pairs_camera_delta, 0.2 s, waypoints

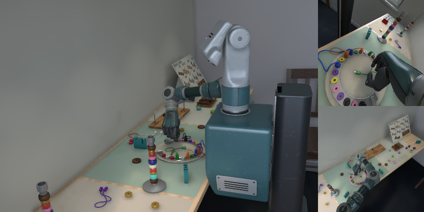R 87 160 1525, 20 94 27, -25 32 -91, 10, tips 17 29 107, 17 65 108, 6 43 74, -10 40 66, -21 39 60. Base. Camera 699, -6 -95 -32

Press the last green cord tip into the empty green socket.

position x=+5 y=+8 z=+15 rotation rx=-1.3 ry=-0.5 rz=-7.3 grip=-1 thumb thumb_x=+0 thumb_y=-1 thumb_z=+0 index index_x=+0 index_y=-1 index_z=-1 middle middle_x=+0 middle_y=+0 middle_z=+0 ring ring_x=+0 ring_y=+0 ring_z=+0 little little_x=+0 little_y=+0 little_z=+0 | base forward=+0 left=+0 turn_left=+0.0
